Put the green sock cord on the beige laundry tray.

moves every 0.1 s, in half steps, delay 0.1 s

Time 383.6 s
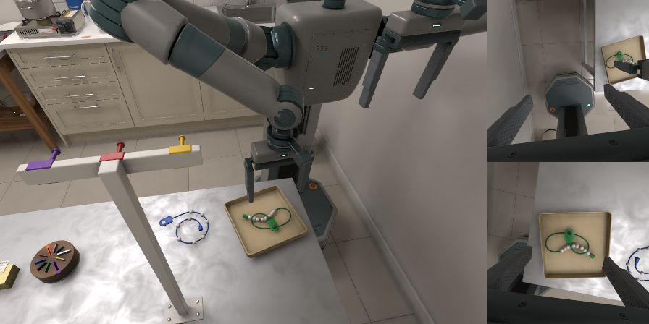C544 R524641362501600500403501477128e452533383 L585580379500600500403500474128e665529400

hold
hold
hold
hold
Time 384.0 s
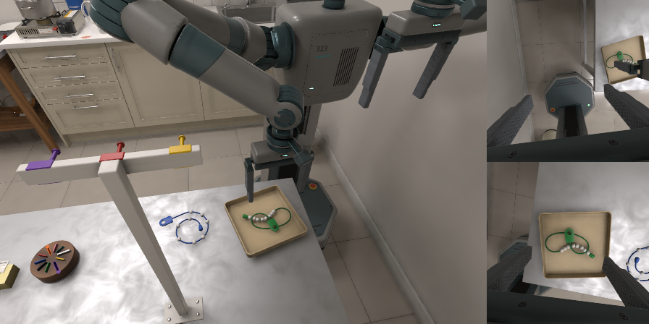C544 R524641362500600500403500477128e452533383 L585580379500600500403500474128e665529400

hold
hold
hold
hold
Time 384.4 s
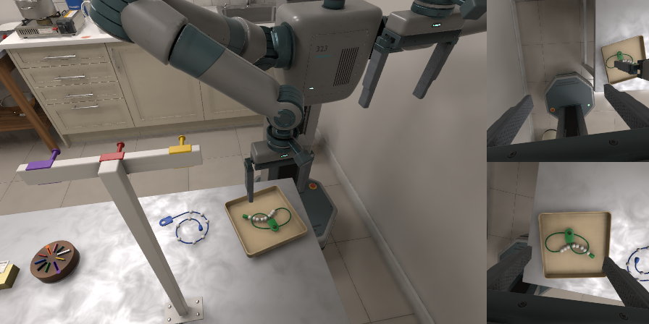C544 R524641362500600500403500477128e452533383 L585580379500600500403500474128e665529400

done
